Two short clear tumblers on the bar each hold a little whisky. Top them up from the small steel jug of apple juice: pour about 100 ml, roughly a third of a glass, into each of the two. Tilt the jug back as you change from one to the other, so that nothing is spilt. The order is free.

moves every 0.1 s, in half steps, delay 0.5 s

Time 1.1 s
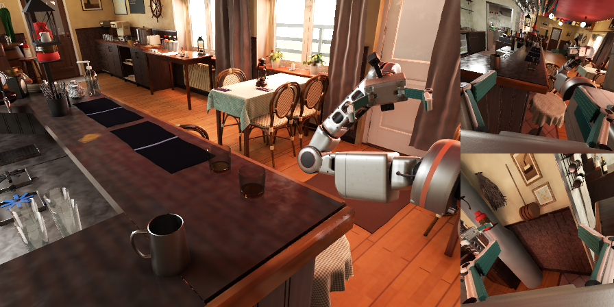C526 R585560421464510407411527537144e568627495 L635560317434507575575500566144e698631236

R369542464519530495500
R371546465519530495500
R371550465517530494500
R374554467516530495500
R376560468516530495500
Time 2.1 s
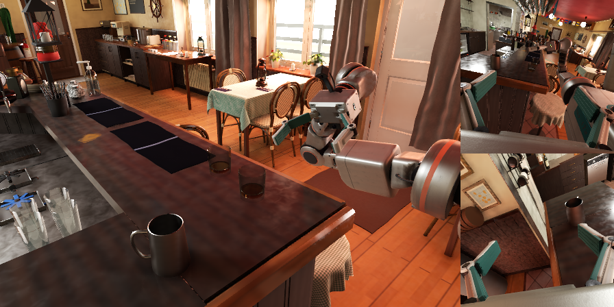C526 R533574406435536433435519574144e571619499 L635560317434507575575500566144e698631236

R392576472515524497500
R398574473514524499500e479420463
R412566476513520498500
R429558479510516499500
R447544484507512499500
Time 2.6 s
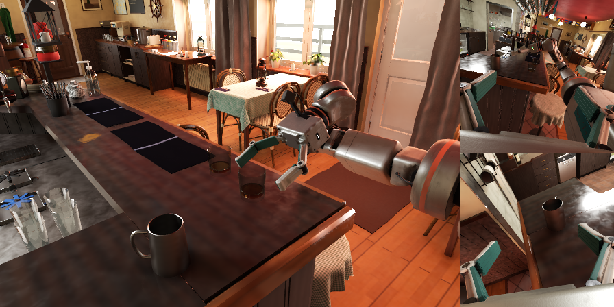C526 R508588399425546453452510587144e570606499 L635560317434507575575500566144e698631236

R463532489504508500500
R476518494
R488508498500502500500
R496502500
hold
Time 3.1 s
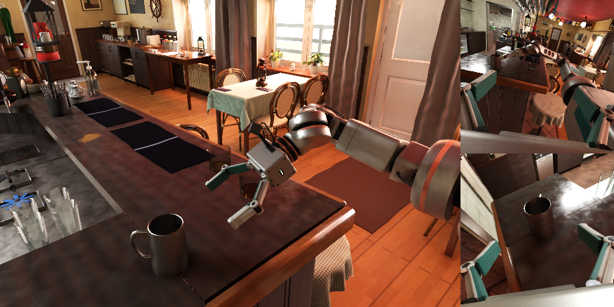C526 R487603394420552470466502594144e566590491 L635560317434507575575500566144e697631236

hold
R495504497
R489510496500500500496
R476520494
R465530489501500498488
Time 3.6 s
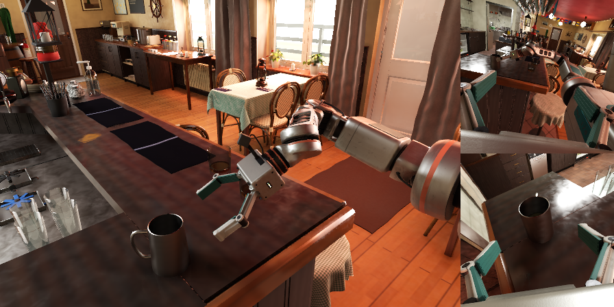C526 R482607393419553474470500595144e564586488 L635560317434507575575500566144e697631236

R451540484
R442548481500500500493
R438552479
R437552481499500502495
R443546482
R451540484500500500496
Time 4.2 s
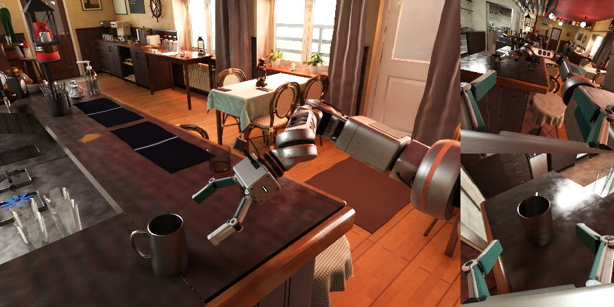C526 R479610392419553474470500595132e563586486 L635560317434507575575500566144e697631236

R459532487
R467526489
R477520492
R484512496
R492506498
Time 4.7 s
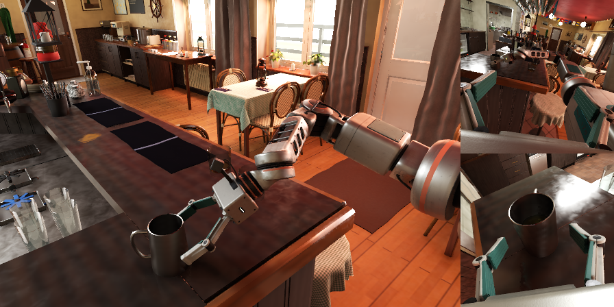C526 R467620388419553475470500595120e559584479 L635560317434507575575500566144e697631236

hold
hold
R500500500500500500460
R500500500500500500460
R500500500500500500460
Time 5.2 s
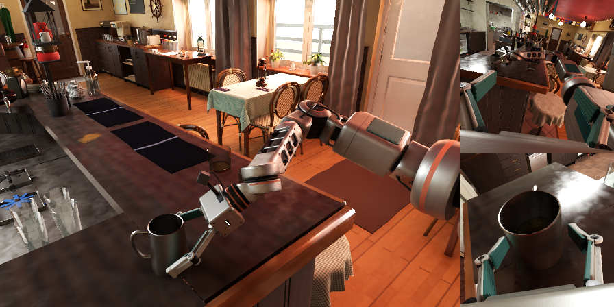C526 R460626386419553475470500595116e556583475 L635560317434507575575500566144e697631236

R500500500500500500460
R500500500500500500490
R500500500500500500490
R500500500500500500490
R500496500
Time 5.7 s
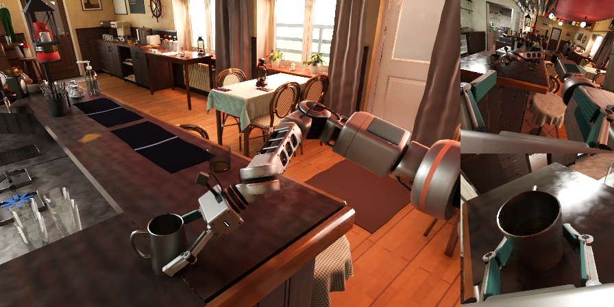C526 R459626385419553475470500595086e556583474 L635560317434507575575500566144e697631236

R500488500
R500474500
R500458500e503492502
R503446499e503490502
R503442499
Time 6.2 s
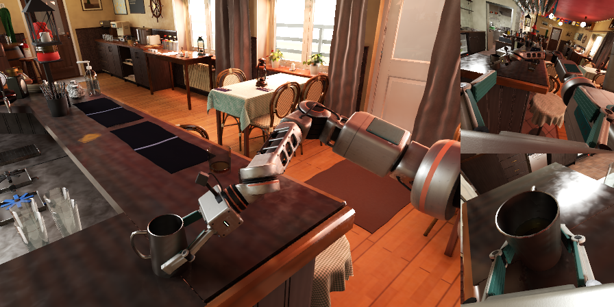C526 R459626386419553475470500595082e556583474 L635560317434507575575500566144e697631236

R503450499
R500462500499500502500
R500478500
R500488500
hold
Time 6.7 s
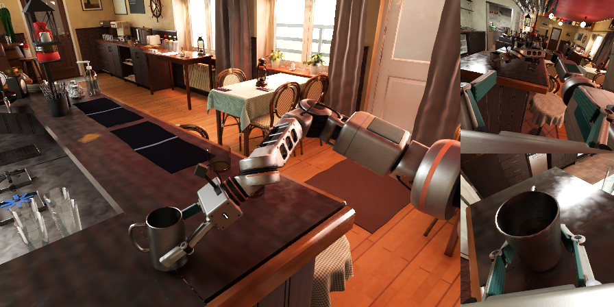C526 R459620386419553475470500595082e556582474 L635560317434507575575500566144e697631236

hold
hold
hold
R508496507
R517494511
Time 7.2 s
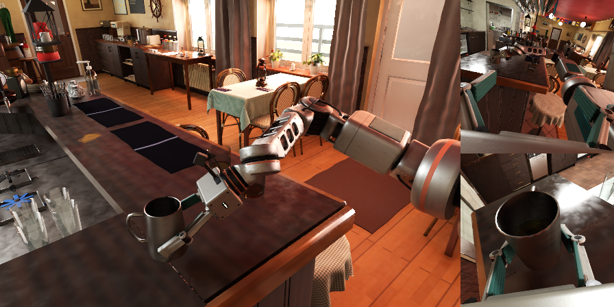C526 R459614386419553474470500595082e557580474 L635560317434507575575500566144e698631236

R529490523
R541488534
R556484547
R571482558
R585478570
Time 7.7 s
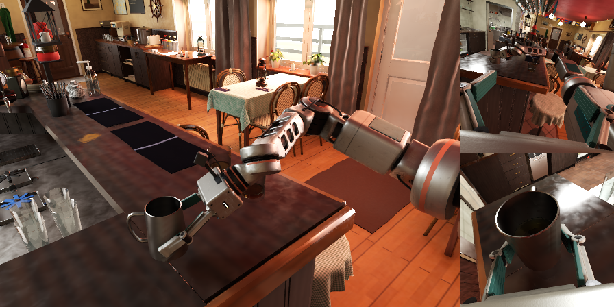C526 R460614386419553474470500595082e557580474 L635560317434507575575500566144e698631236

R595476576
R603474578496500495500
R607472575490500490500
R609470568480500482500
R608468560471500477500e521614521
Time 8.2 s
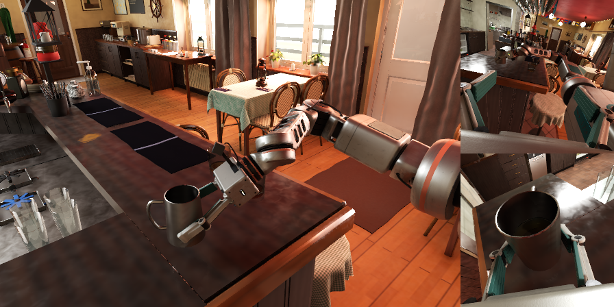C526 R470611395419552474470500595082e561585484 L635560317434507575575500566144e698631236

R605466554467500473500e518590512
R603466550464500471500
R598464550464500471500
R595466551465500472500
R589470550471500475500
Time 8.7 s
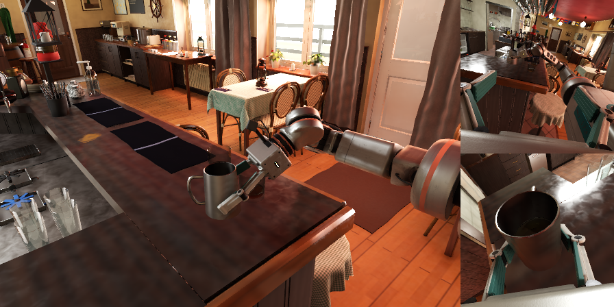C526 R492605411422555470470509595082e569608498 L635560317434507575575500566144e698631236

R581474547477500480500
R570480543483500486500
R556484538490500490500
R541490530
R528494520
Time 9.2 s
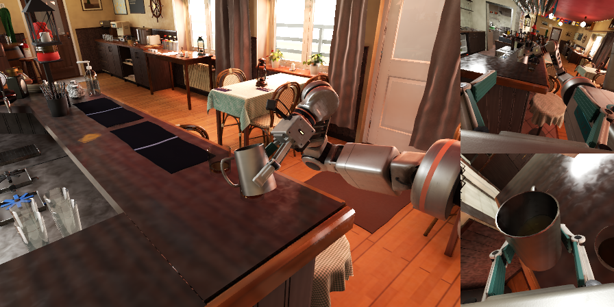C526 R512599421433560455475539589082e572625500 L635560317434507575575500566144e698631236

R515496511
hold
hold
R502498501
hold
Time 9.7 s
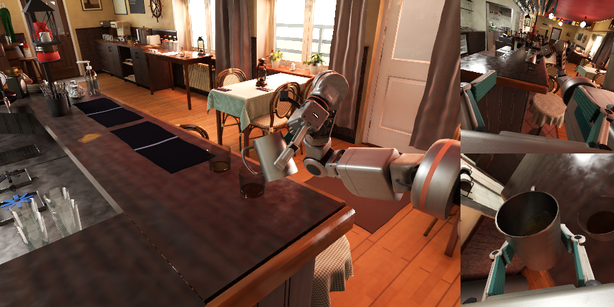C526 R525595430438560449478550584082e574631500 L635560317434507575575500566144e698631236

hold
R502502501491500495500
R502508501483500489500
R498526503476500482500
R495544509471500477500
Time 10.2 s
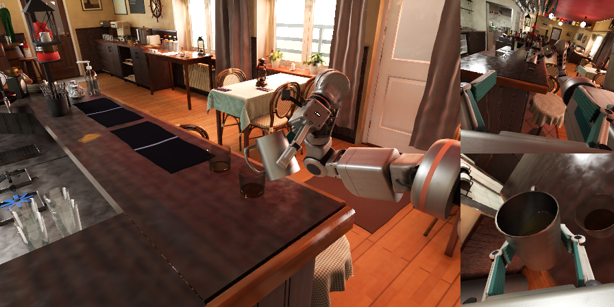C526 R526595430439561449479549584082e575631500 L635560317434507575575500566144e698631236

R490554513466500474500
R489552515464498473500
R490538513464500473500
R492526510466500474500
R497512505471500477500
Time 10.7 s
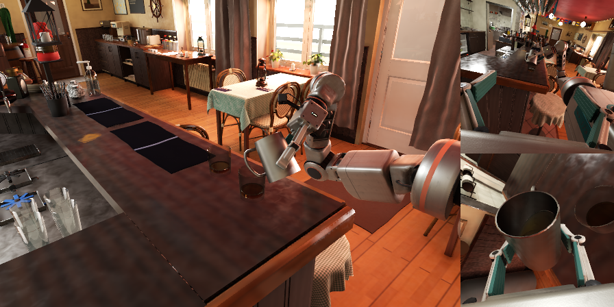C526 R526598431443559443483559579082e575635499 L635560317434507575575500566144e698631236

R499504502475500479500
R500498500481500485500
R500494500487500490500
R502492501490500492500
R502492501492500493500
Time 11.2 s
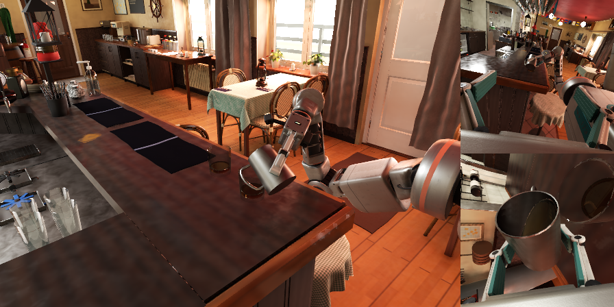C526 R524607434454553429495579561082e578651494 L635560317434508575575500566144e698631236

R502494501494500494500
R500494500493500496500
R500494500493500496500
R500494500493500496500
R502496501494500494500
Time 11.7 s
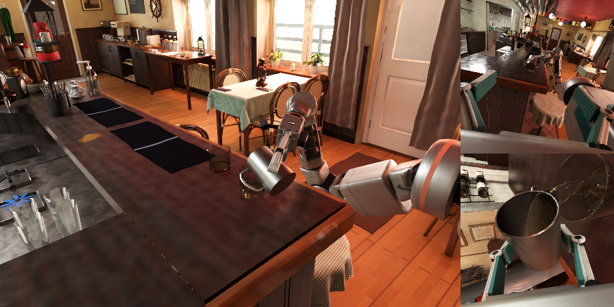C526 R524607434459548423503586551082e578655491 L635560317434507575575500566144e698631236

R502496501494500494500
R502494501494500494500
R500494500495500497500
R499494502495500497500
R499494502
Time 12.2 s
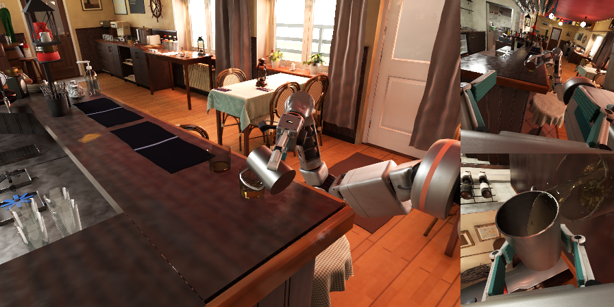C526 R524606434461546420507588547082e577655489 L635560317434507575575500566144e698631236

R500498500502500501500
R501506498510500508500
R503512499521500516500
R503514499529500523500
R503508499536500527500
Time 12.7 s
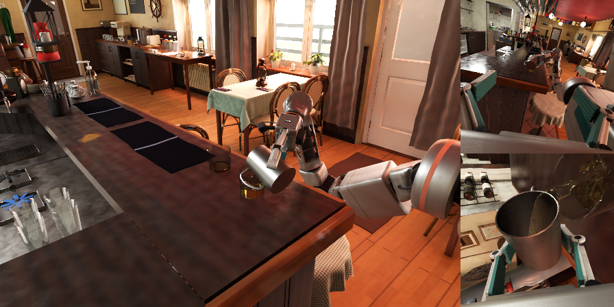C526 R524605434462544418510590543082e577656489 L635560317434507575575500566144e698631236

R503498499536500529500
R506482494535500528500
R510468490534500526500
R511456488534500526500
R511448488534500526500
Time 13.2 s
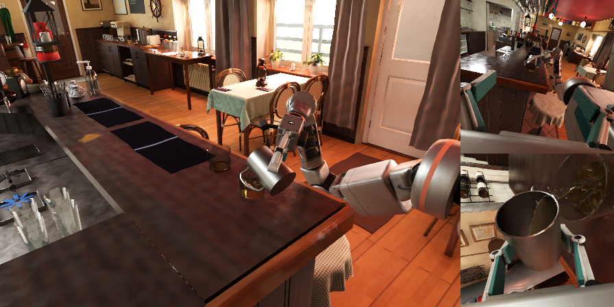C526 R524607434458549424502584554082e578655491 L635560317434507575575500566144e698631236

R501446498533502527500
R489450512530504524500
R463462541522508519500
R442472566513514510500
R425482586504518505500
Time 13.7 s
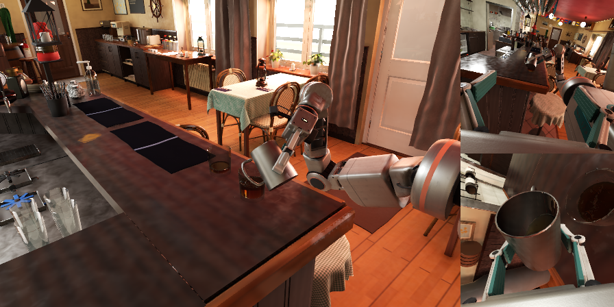C526 R525602432447558438487567573082e578644497 L635560317434507575575500566144e698631236

R419490592501520503500
R419496592502520501500
R422500591502520501500
R427504585500520500500
R435506576499518502500
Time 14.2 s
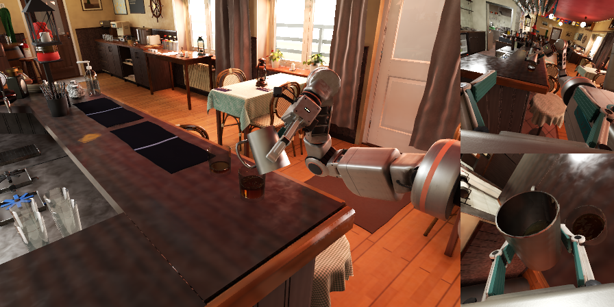C526 R519594439437560451483551585082e576631501 L635560317434507575575500566144e698631236

R445506561499516502500
R457506549500512500500
R469504535500508500500
R479502525500506500500
R489500515
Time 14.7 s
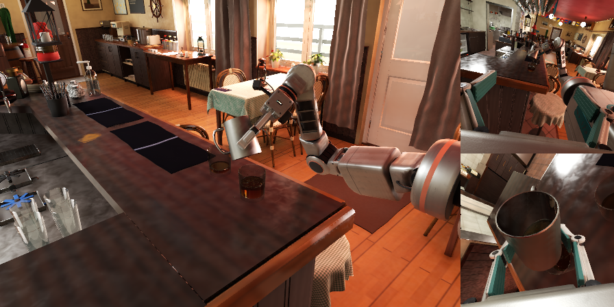C526 R503594457431560461495550586082e578630503 L635560317434507575575500566144e698631236

hold
hold
hold
R500498500502500501500
hold
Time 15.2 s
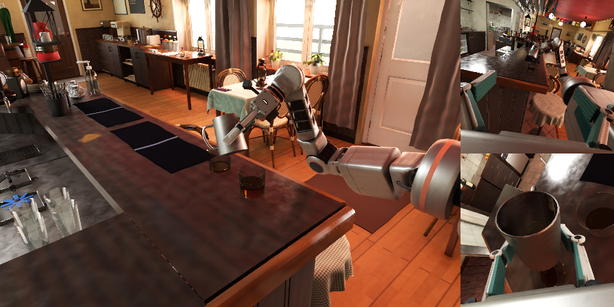C526 R495595466428560465501550586082e578630503 L635560317434507575575500566144e698631236

hold
R503498499
hold
hold
hold
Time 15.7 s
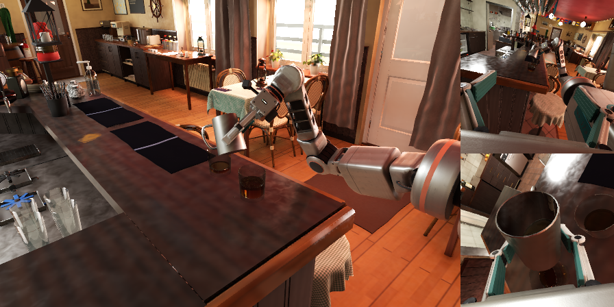C526 R494595467428560466501550587082e578630503 L635560317434507575575500566144e698631236

hold
hold
hold
hold
hold
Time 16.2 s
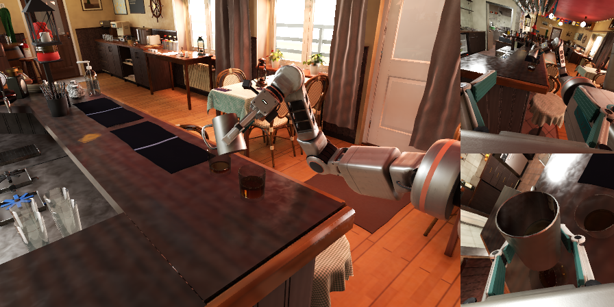C526 R494595467428560466501550587082e578630503 L635560317434507575575500566144e698631236

hold
hold
hold
hold
hold
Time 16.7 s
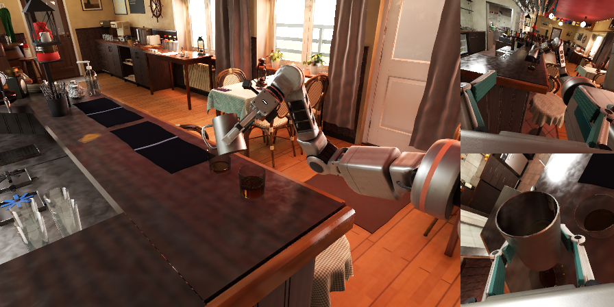C526 R494595467428560466501550587082e578630503 L635560317434507575575500566144e698631236

hold
hold
hold
hold
hold
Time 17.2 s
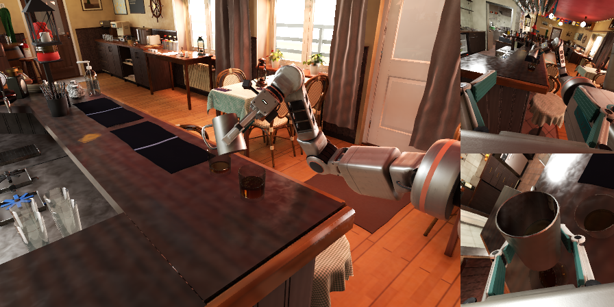C526 R494595467428560466501550587082e578630503 L635560317434507575575500566144e698631236

hold
hold
hold
hold
hold
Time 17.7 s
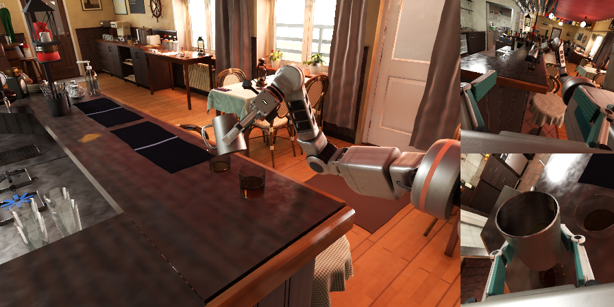C526 R494595467428560466501550587082e578630503 L635560317434507575575500566144e698631236

hold
hold
hold
hold
hold
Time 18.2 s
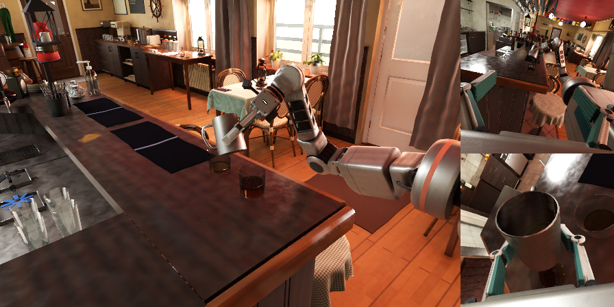C526 R494595467428560466501550587082e578630503 L635560317434507575575500566144e698631236

hold
hold
hold
hold
hold
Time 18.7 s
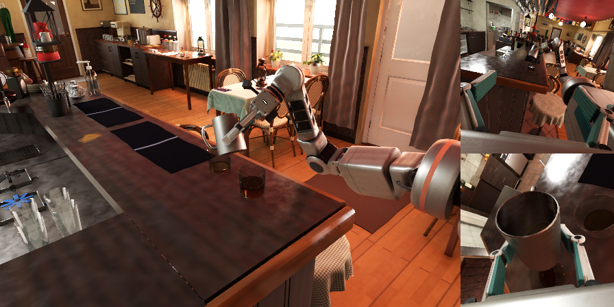C526 R494595467428560466501550587082e578630503 L635560317434507575575500566144e698631236

hold
hold
hold
hold
hold
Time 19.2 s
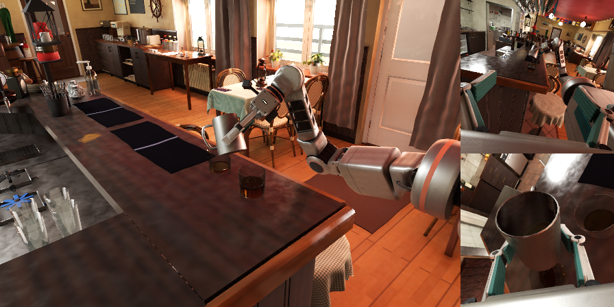C526 R494595467428560466501550587082e578630503 L635560317434507575575500566144e698631236

hold
hold
hold
hold
hold
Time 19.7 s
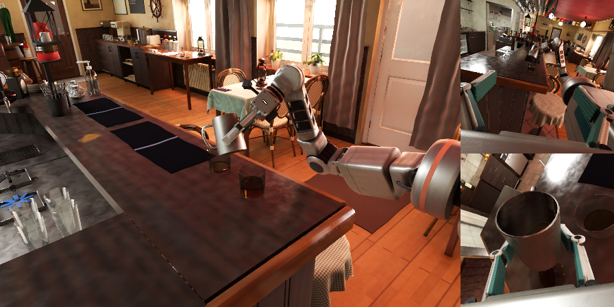C526 R494595467428560466501550587082e578630503 L635560317434507575575500566144e698631236

hold
hold
hold
hold
R500498500498500499500
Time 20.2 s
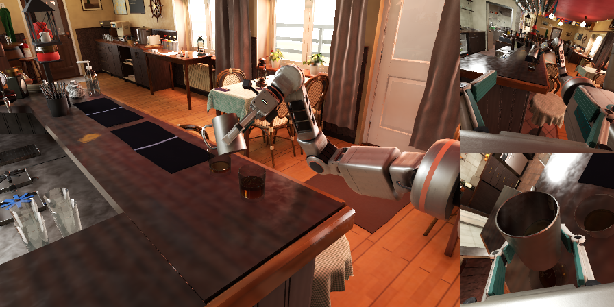C526 R494595467428560466501550587082e578630503 L635560317434507575575500566144e698631236

R501500498490500497500
R501502498482500492500
R500512504470500488500
R496526511463500484500
R495542518459500484500e499552481
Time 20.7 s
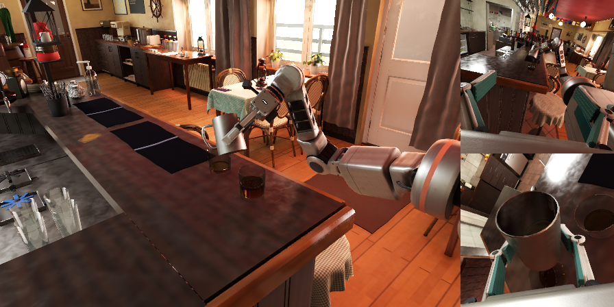C526 R494595467428560466501550587082e578630503 L635560317434507575575500566144e698631236

R494550519457500483500e500556479
R495544513455500482500
R496532507456500480500
R498512503458500481500
R501500503458500481500
